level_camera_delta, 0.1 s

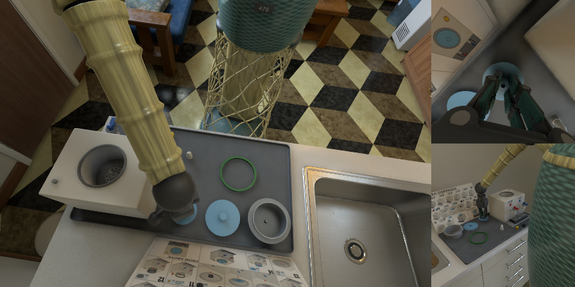R -60 652 113, 0 100 0, -37 0 93, 17. Base. Camera 708, 5 88 46, 100 -6 0

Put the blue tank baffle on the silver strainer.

R497449507500500500483 B500500500
